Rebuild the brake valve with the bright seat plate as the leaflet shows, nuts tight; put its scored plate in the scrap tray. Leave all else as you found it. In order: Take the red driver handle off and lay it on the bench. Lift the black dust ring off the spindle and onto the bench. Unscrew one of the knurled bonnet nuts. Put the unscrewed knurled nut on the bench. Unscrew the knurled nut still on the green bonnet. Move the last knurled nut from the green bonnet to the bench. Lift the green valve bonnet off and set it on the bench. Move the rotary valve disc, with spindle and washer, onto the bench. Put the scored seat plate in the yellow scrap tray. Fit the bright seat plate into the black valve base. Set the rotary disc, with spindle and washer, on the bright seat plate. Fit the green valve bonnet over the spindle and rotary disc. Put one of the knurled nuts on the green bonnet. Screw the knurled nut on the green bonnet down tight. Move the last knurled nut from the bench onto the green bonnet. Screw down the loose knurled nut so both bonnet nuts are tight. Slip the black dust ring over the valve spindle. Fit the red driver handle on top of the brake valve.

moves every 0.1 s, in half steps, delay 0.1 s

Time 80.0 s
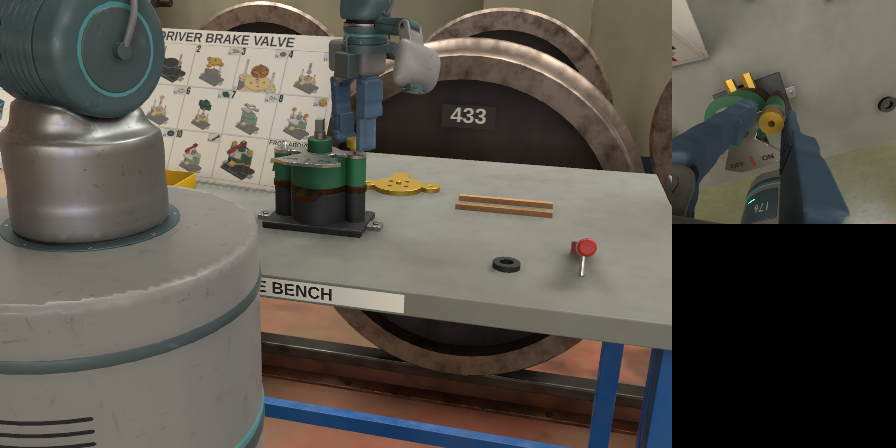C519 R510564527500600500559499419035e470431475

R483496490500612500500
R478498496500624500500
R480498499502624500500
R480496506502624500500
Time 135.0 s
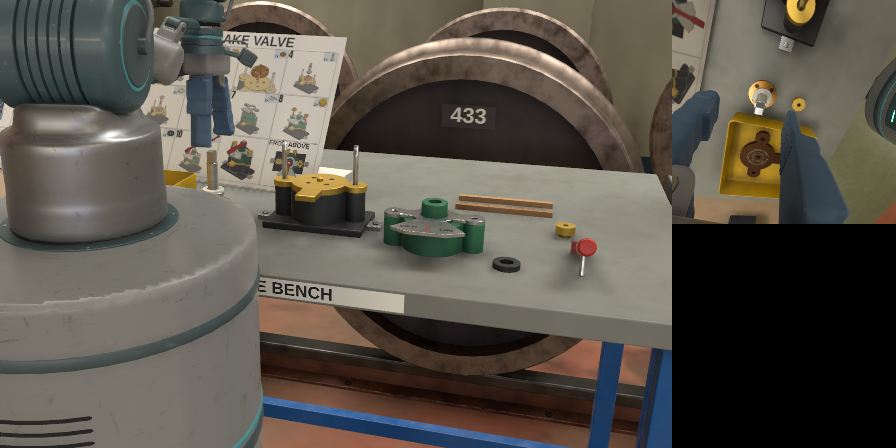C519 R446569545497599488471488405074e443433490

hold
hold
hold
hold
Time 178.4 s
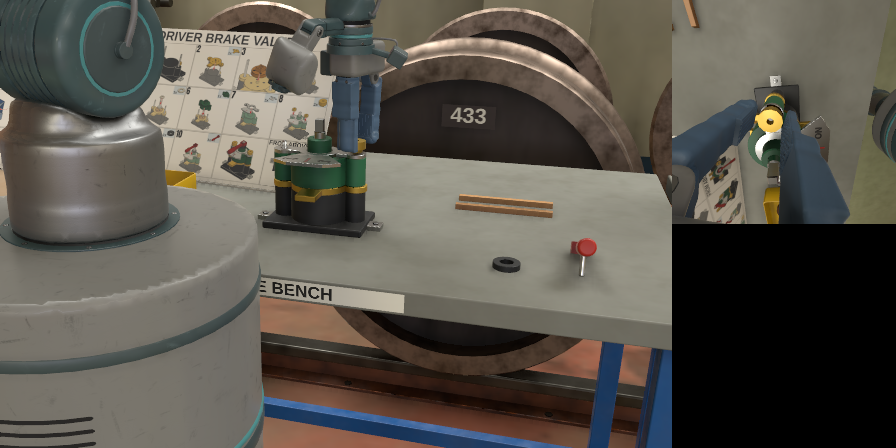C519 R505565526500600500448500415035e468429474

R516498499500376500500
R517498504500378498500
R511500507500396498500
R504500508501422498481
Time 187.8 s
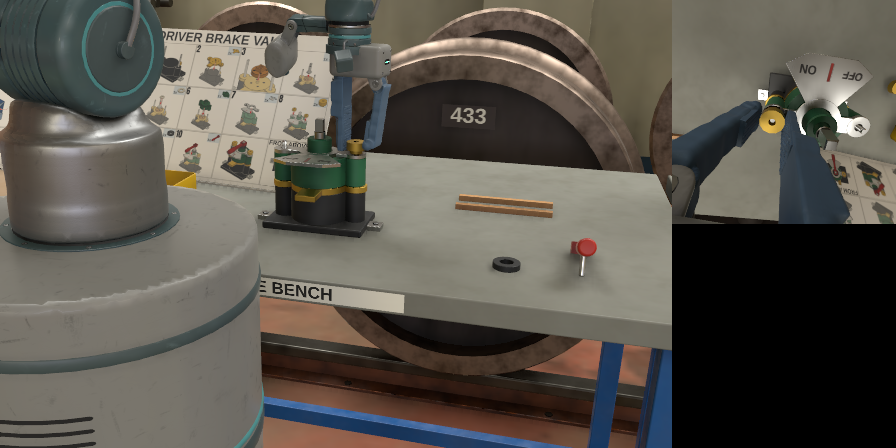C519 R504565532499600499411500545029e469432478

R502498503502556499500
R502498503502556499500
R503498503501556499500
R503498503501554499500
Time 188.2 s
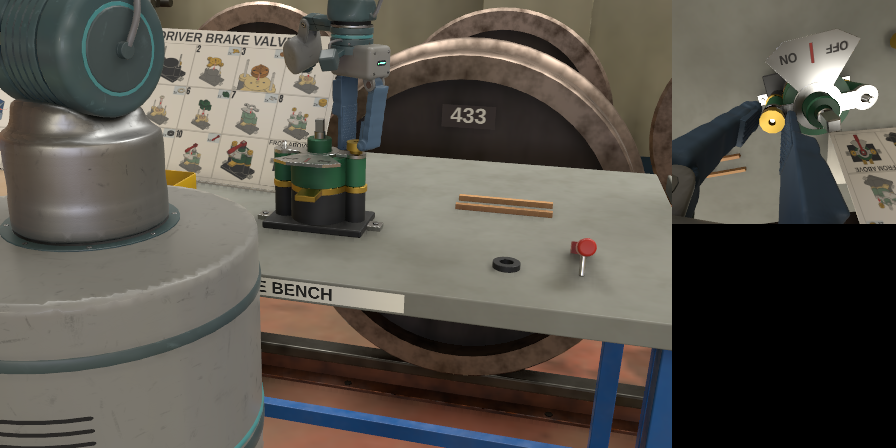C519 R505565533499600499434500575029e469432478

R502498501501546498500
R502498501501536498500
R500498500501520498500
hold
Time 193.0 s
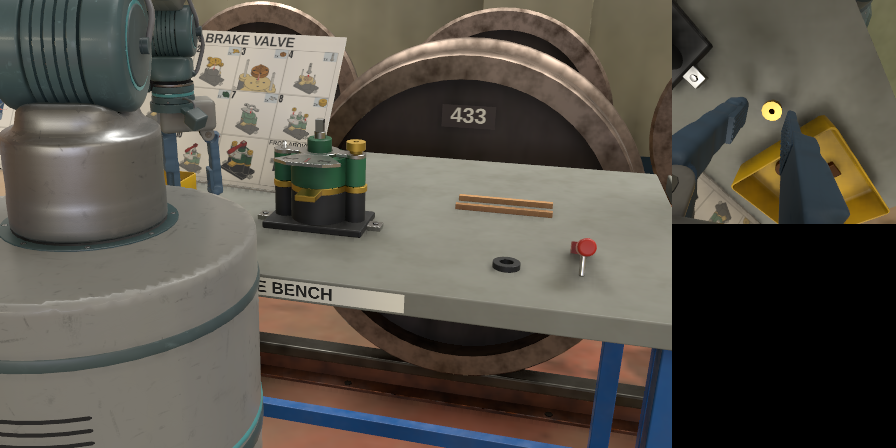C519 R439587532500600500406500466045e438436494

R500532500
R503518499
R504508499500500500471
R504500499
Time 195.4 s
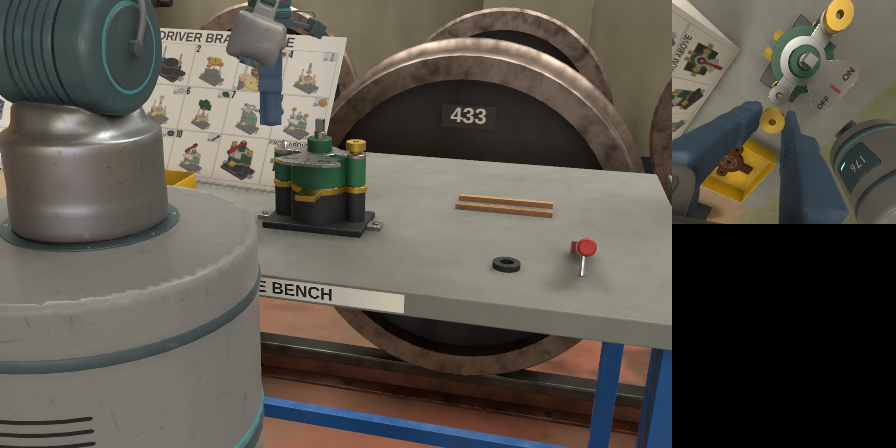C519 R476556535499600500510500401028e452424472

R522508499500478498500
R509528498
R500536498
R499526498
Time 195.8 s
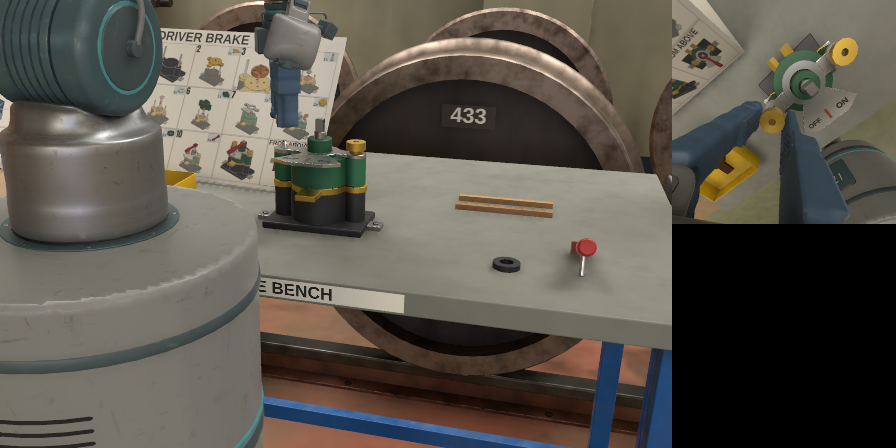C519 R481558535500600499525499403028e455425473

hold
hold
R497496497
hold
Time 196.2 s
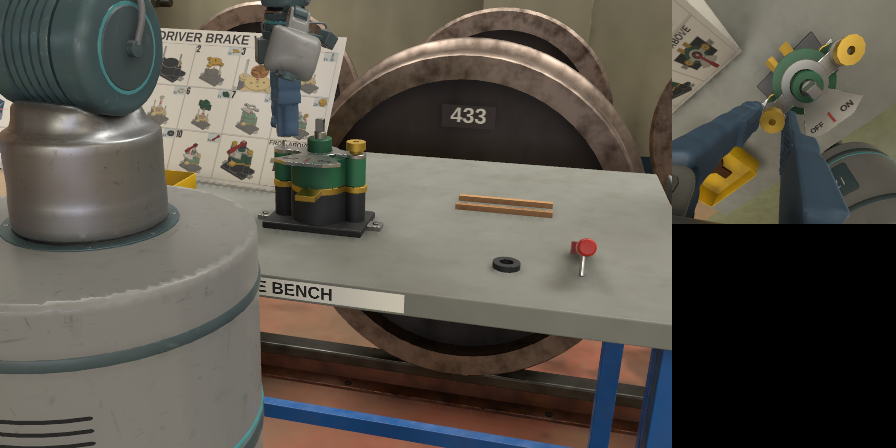C519 R481561535500600499524500403028e456427475

hold
hold
R496498499
hold
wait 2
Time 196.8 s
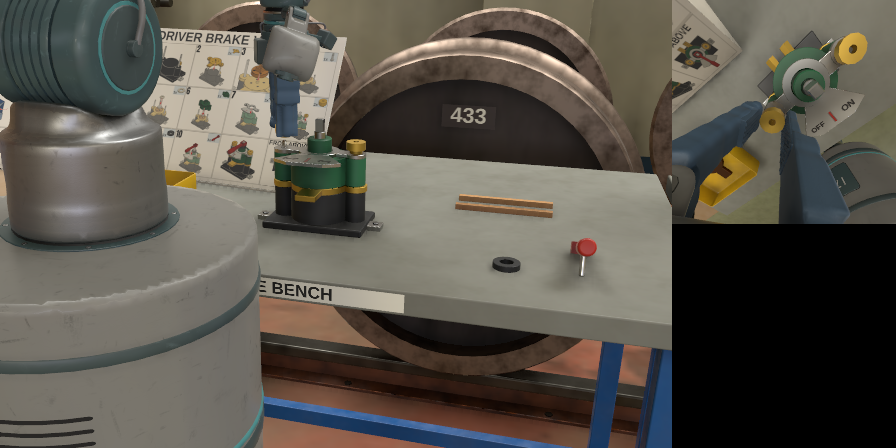C519 R480561535500600499524499403028e456427476

R497504495502498500500
R497512495
R497516495
R499512498501504498500
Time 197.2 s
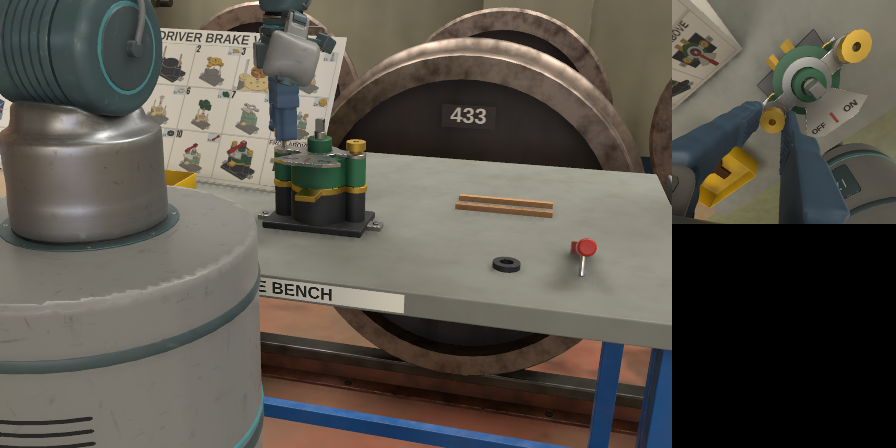C519 R480563535499600500525500403028e456427476

R494506498501524498500
R490498498500552498500
R488496500502584500500
R484496501502606502500
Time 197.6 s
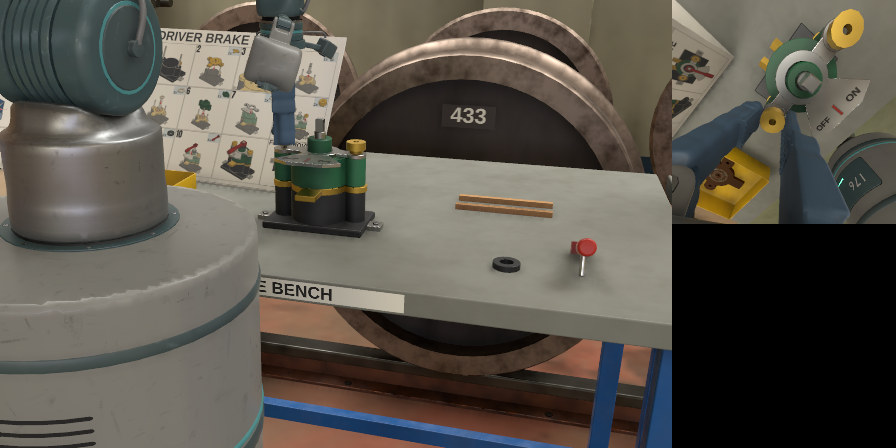C519 R479564535501600500501500400028e456428477

R484496505502616502500
R486496508502618501500
R488496511504618503500
R489496512504620502500
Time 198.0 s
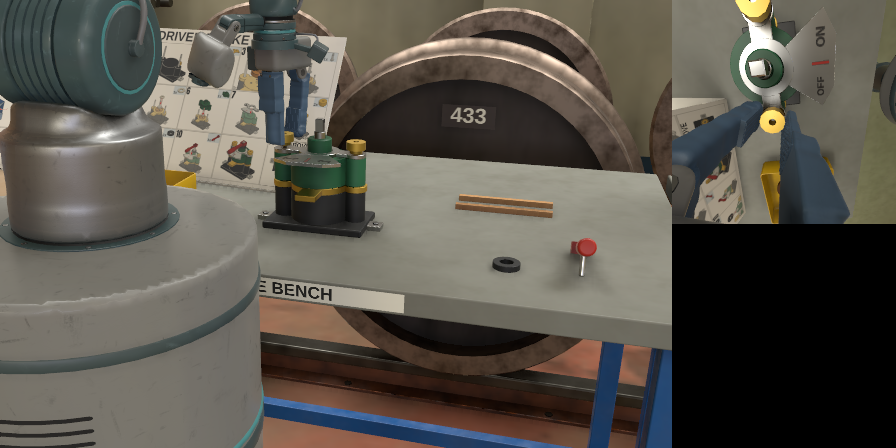C519 R477564536501600499436500423028e455428478

R492496514504620501500
R495496515503618499500
R499496514502618500500
R502496514502618500500
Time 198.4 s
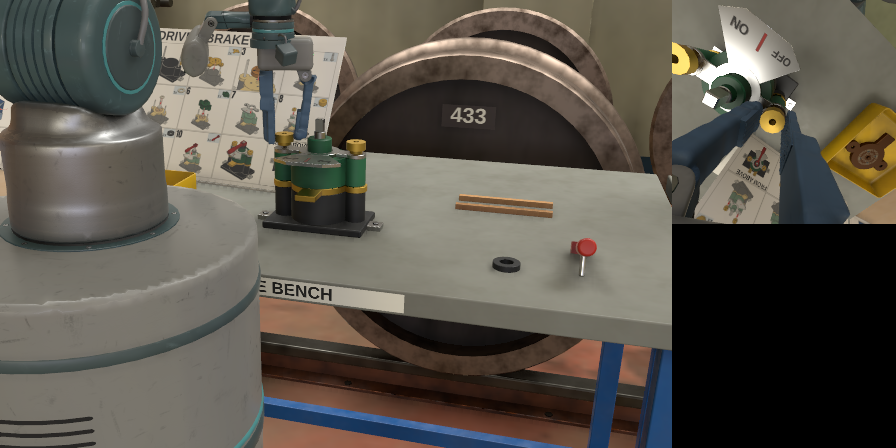C519 R476564539500600499400500507028e455429479

R506496513502618500500
R509496511502618499500
R511496509502620499500
R513496507501620499500
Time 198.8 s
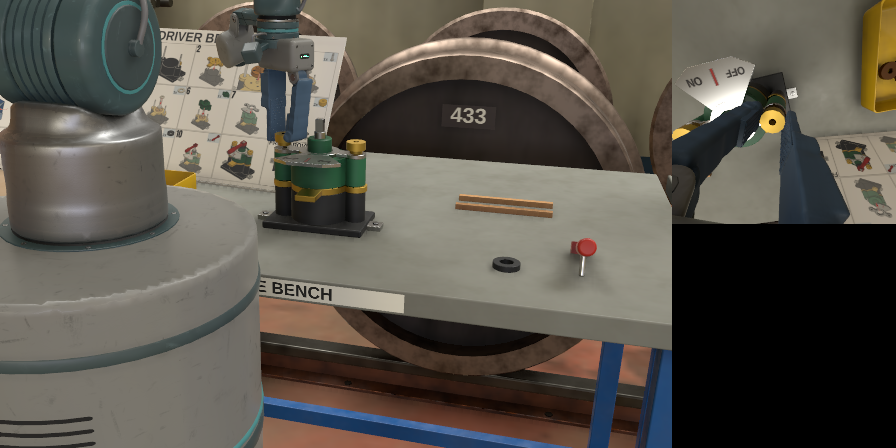C519 R477564541499600499438500579028e456430481

R514496504501618498500
R515496501501618498500
R515496496500618498500
R514496493500618498500
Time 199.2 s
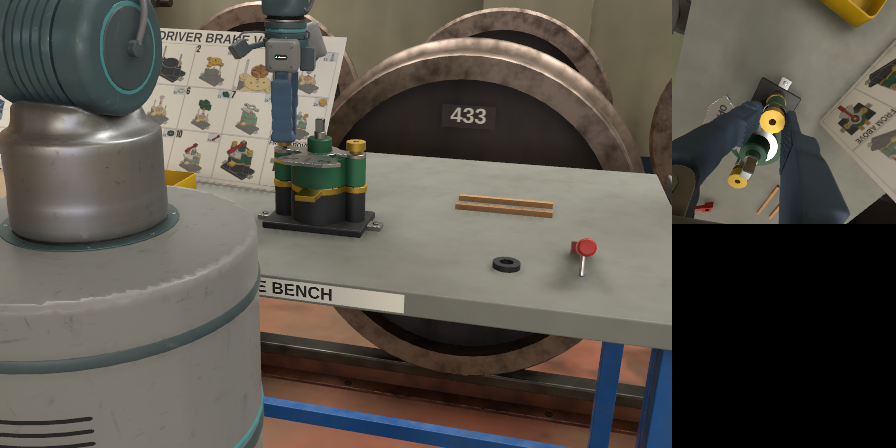C519 R480564542499600500517501598028e457430481

R512496490499618498500
R510496488499620498500
R507496486499620498500
R504496485498616499500
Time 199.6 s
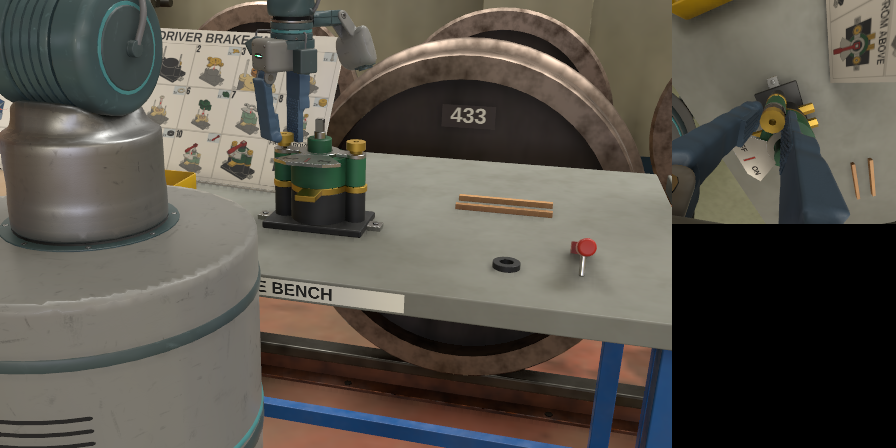C519 R483564540499600501585500553028e458430480

R503496486498598499500
R499498487500574500510
R499498492500542500506
hold
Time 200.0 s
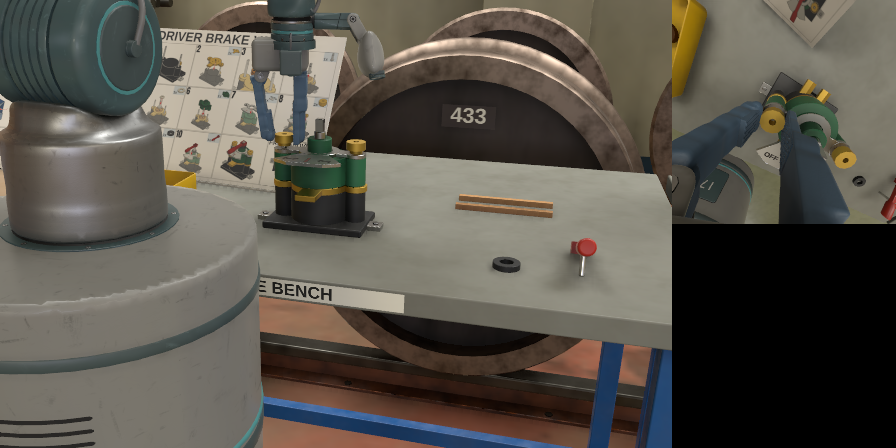C519 R483564538500600501600500493030e458429479

R498498498498502500500
R498496498498494500500
R500496502500472500500
R503496508500444500500
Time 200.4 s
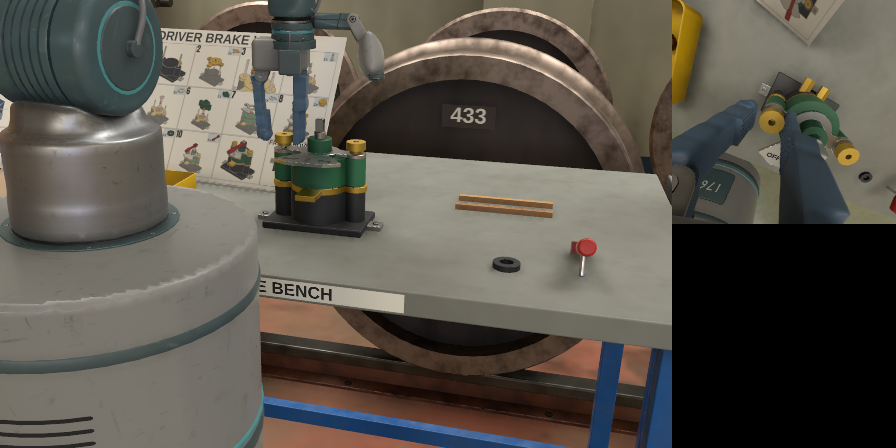C519 R483564538500600500600500493034e458429479

R500496512500412500500
R497496516500390500500
R490496514500378498500
R485498513501376498500
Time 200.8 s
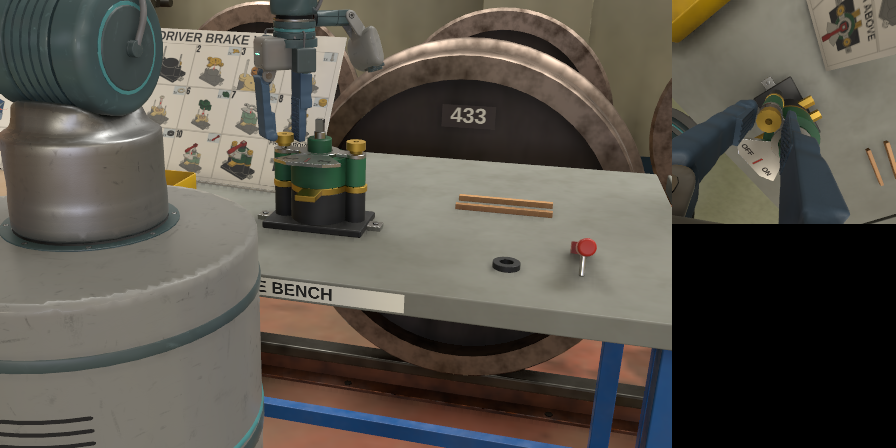C519 R483564541499600500584501554034e458430481

R482498509500376500500
R481496505500376500500
R480496501500374500500
R479496497500374500500
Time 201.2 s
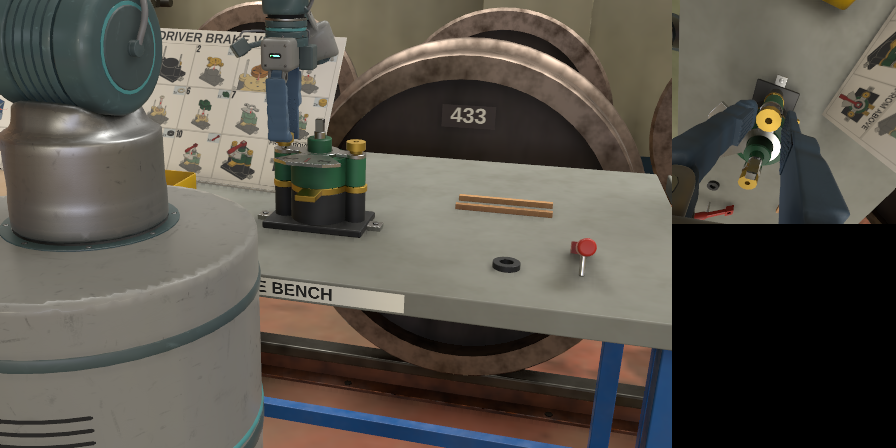C519 R480564543500600499513501599034e457431482

R480498492500376502500
R480498490500376502500
R482498485500376500500
R488498483500376500500
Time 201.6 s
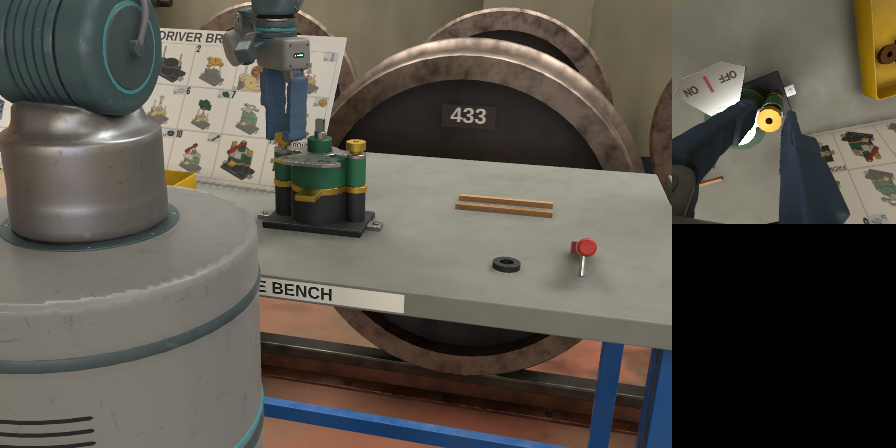C519 R476564542500600499431501573034e455430481

R492498481500376500500
R495498478500376500500
R499496480500376500500
R503496480498376500500
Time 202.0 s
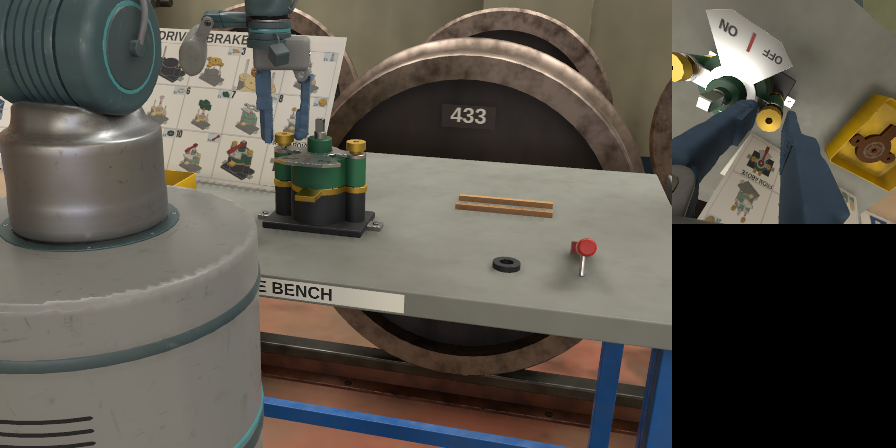C519 R475564538501600500400501494034e454428479

R507498481498376500500
R511498483498376499500
R515498486500376500500
R516498488500376500500
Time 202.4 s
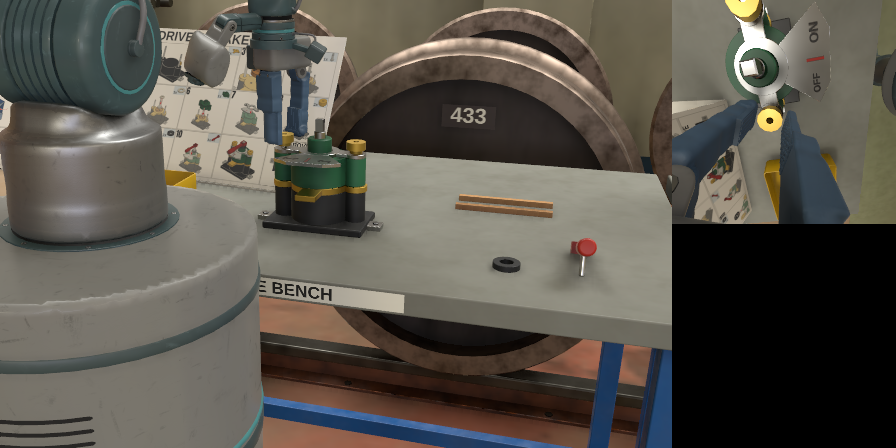C519 R477564535500600500440500420034e454427477

R517498493499376498500
R518498496499376498500
R516498503500376498500
R515500508500378498500
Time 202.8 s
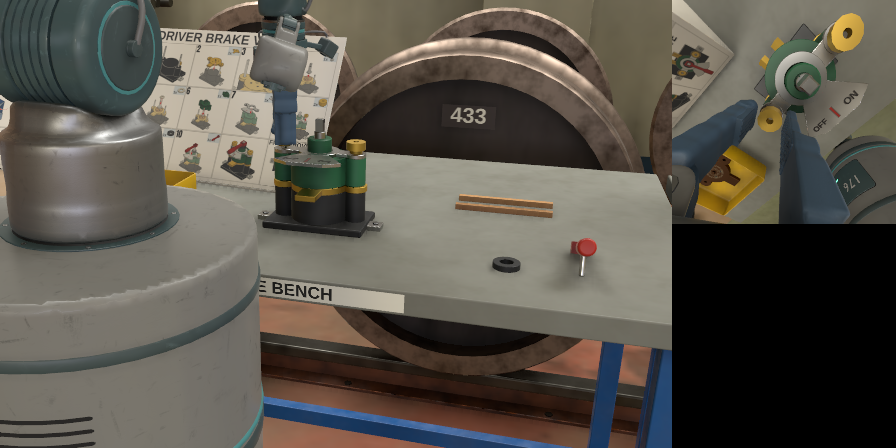C519 R481564534500600500523500403034e456427476

R509500510501396498500
R504500509500422500482
R499498504500456500500
hold
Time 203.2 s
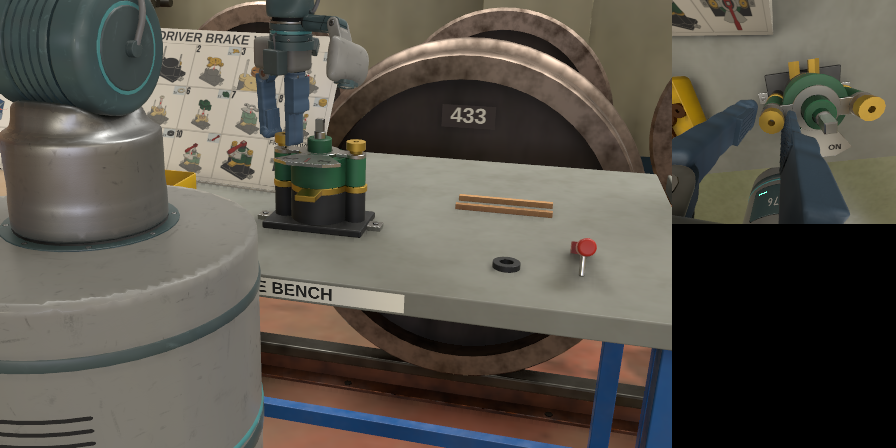C519 R482564536499600500578501438034e458428478

hold
hold
hold
R495496496502528499500
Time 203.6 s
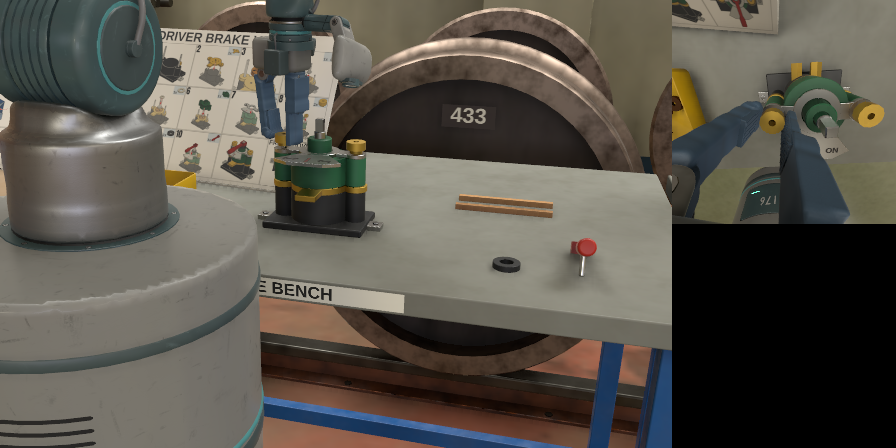C519 R482564536500600500580500440028e458429478

R492496493502558499500
R489496493500590500500
R485496492501610501500
R484496495502622501500
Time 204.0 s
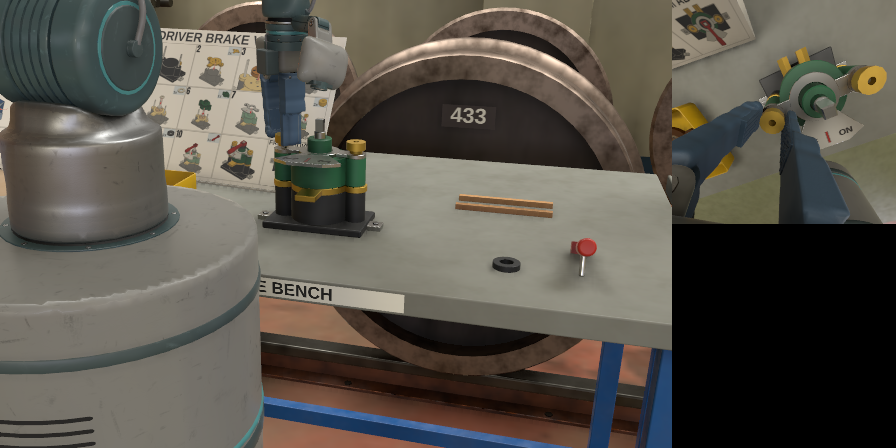C519 R481564535501600500546499411028e457428478

R484496498501624503500
R484496502502624502500
R484496505502624502500
R486496508502624501500
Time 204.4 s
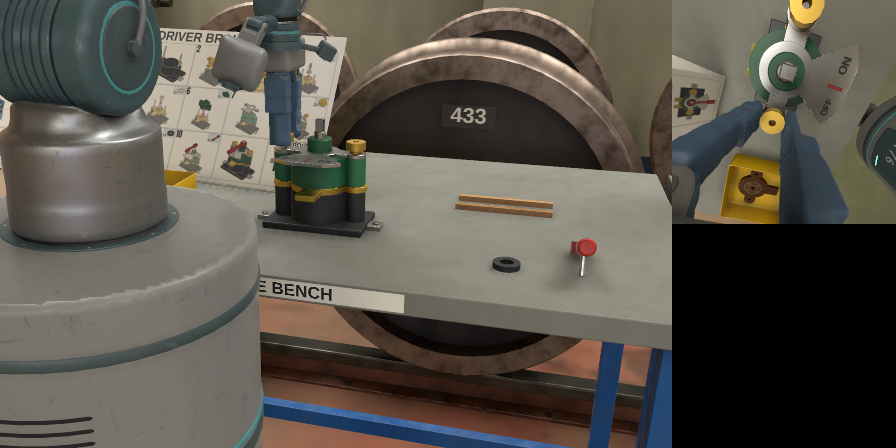C519 R478564535501600499461500408028e455428478

R487496510503624501500
R489496512503624500500
R492496514504624501500
R496496515504624500500
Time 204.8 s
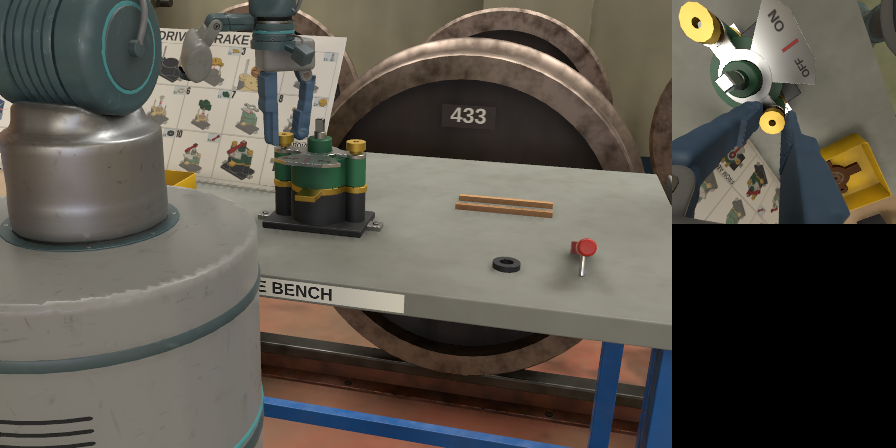C519 R476565537500600498404500471028e455428479

R499496514502624498500
R502496514502624498500
R507496513502624500500
R510498511502624499500
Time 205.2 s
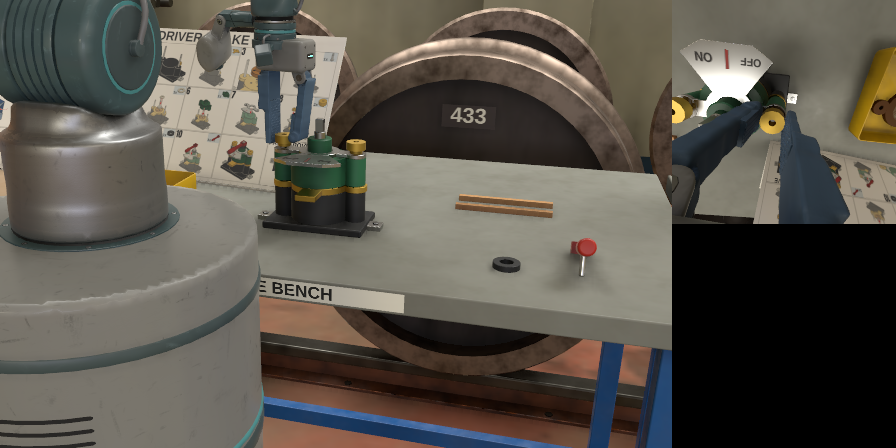C519 R476565540499600499416500555028e455429481

R512498508502624499500
R514496505501624498500
R514496502501626498500
R515496497500624498500
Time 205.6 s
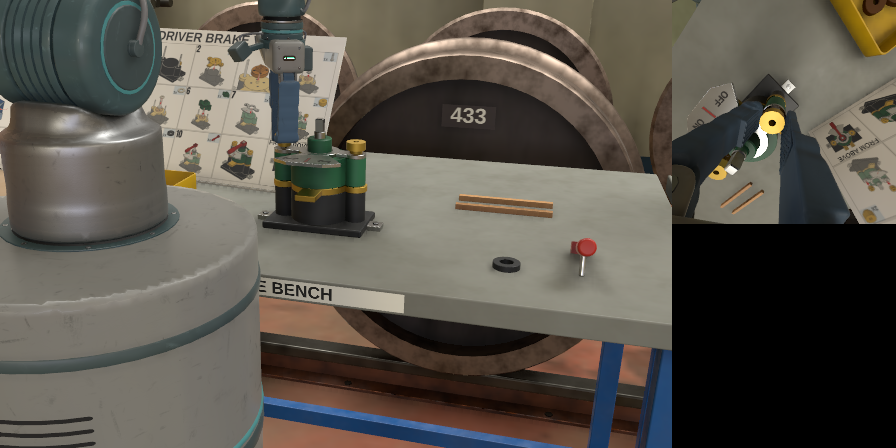C519 R479565542499600500488500599028e456430482

R514496494500624498500
R512496491500624498500
R510496489499624498500
R507496487499624498500
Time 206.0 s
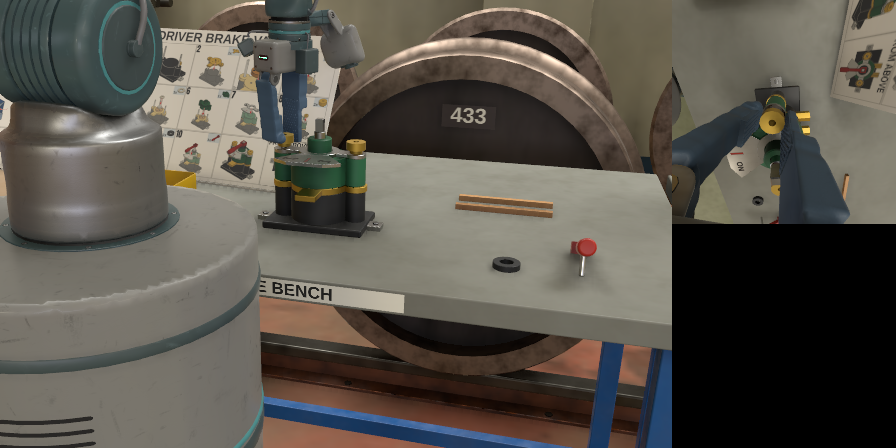C519 R482565541499600501569500572028e458430481

R504496485498622499500
R503496486500604500500
R499496489500578500510
R499496494498544500506
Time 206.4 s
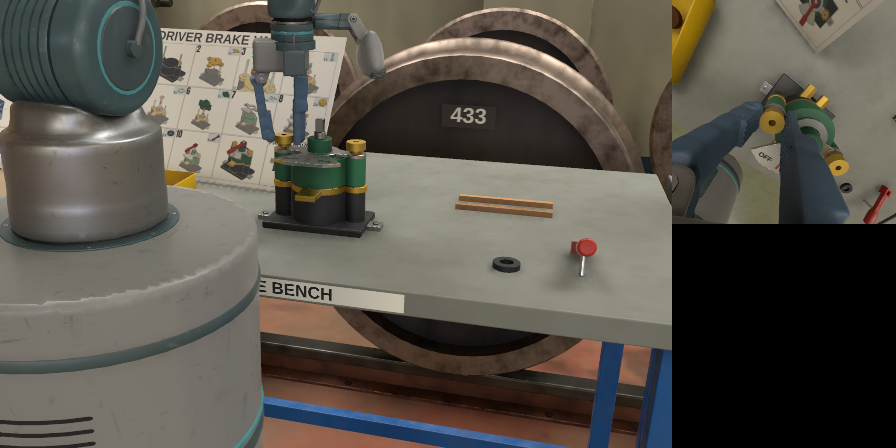C519 R483565539500600501600500502028e458429480

R498496496
hold
hold
hold
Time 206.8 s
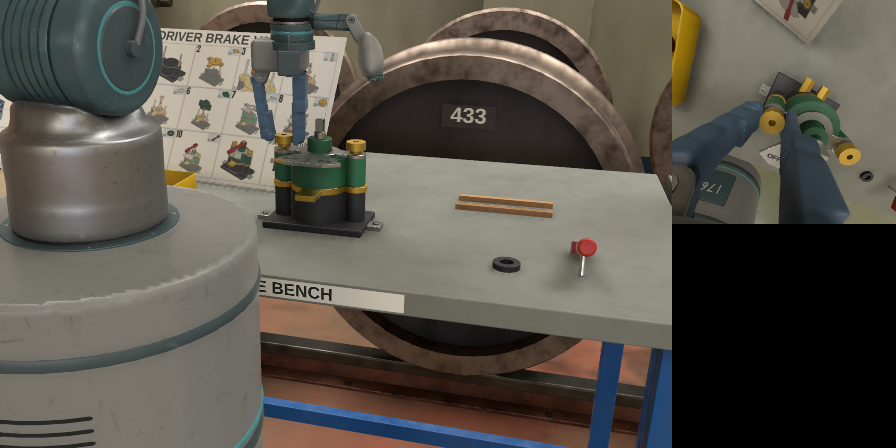C519 R483565538500600500599500490028e458429479

hold
hold
R498498498500496500500
R500498502500474500500
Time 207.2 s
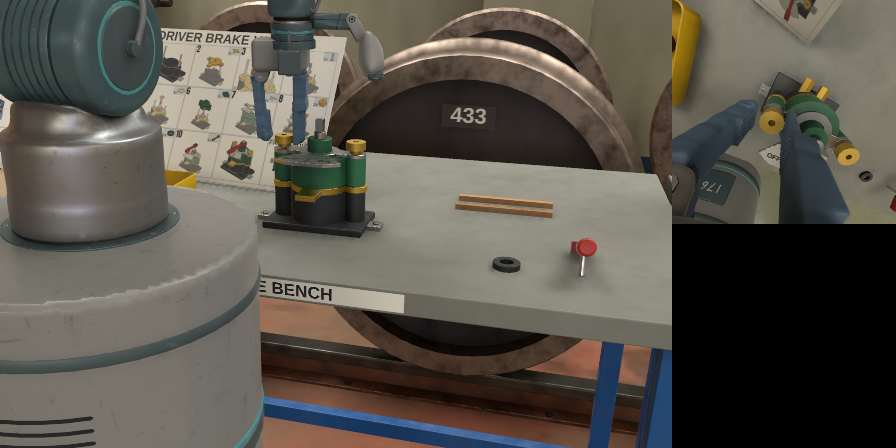C519 R483564538500600500600500490034e458429479

R503496506500444500500
R502496510500412500500
R497496514500390500500
R490496514500378500500
